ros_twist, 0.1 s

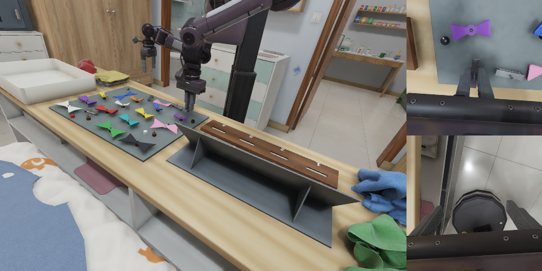R 442 -110 835, 0 0 -100, -26 -96 0, 110. L 179 380 823, -1 1 -100, 82 -57 -1, 11. Base. Camera 184 1130 1157, -9 -84 -53, -99 3 12

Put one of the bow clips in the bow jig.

right_twist: {linear: {x: 0.000, y: 0.000, z: 0.000}, angular: {x: 0.00, y: 0.00, z: 0.00}}
right_gripper: {position: 0.110}
left_twist: {linear: {x: -0.022, y: 0.027, z: 0.124}, angular: {x: 0.13, y: 0.11, z: 0.29}}
left_gripper: {position: 0.007}
cmd_vel: {linear: {x: 0.000, y: 0.000}, angular: {z: 0.00}}
